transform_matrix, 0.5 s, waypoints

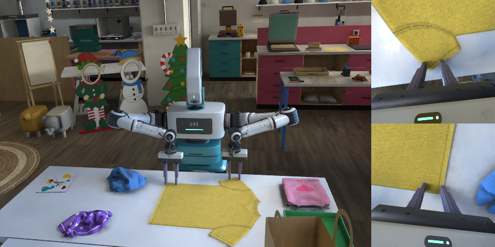R 352 -103 776, 17 0 -99, -1 -100 0, 45. L 267 231 777, -7 0 -100, 0 -100 0, 41. Base. Camera 1930 280 1725, -92 -17 -35, -17 99 -4
right matrix: 0.985 -0.006 0.170 0.352 -0.006 -1.000 0.001 -0.103 0.170 -0.002 -0.985 0.776; gripper: 0.045
left matrix: 0.997 -0.003 -0.071 0.267 -0.003 -1.000 0.001 0.231 -0.071 0.000 -0.997 0.777; gripper: 0.041
base: 0.000 0.000 0.000

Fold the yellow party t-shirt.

right matrix: 0.985 -0.005 0.175 0.353 -0.006 -1.000 0.005 -0.103 0.175 -0.007 -0.985 0.773; gripper: 0.044
left matrix: 0.997 -0.003 -0.071 0.267 -0.003 -1.000 0.001 0.231 -0.071 -0.001 -0.997 0.775; gripper: 0.044
